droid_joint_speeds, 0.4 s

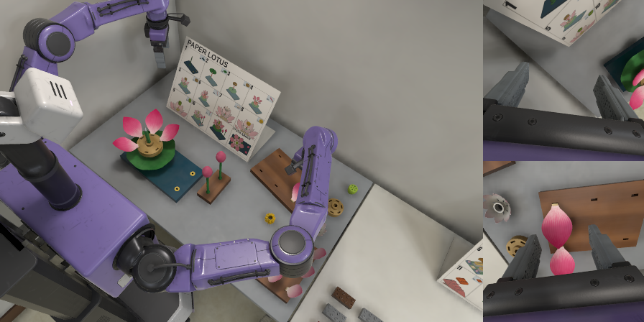R joints 107 52 68 77 -45 -104 62, 577 -357 133, -3 1 -100, 13 99 0, 69. L joints 136 11 12 60 12 -94 159, 620 276 258, 0 0 -100, -80 -59 0, 94. Torso joints 645. Base. Camera -4 -458 1085, 46 26 -85, 59 -80 7

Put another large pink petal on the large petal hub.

[-0.05, -0.03, -0.05, -0.07, -0.01, 0.09, -0.04, 0.26, 0.00, 0.00, 0.00, 0.00, 0.00, 0.00, 0.00, 0.00, 0.000, 0.000, 0.000, 0.000]
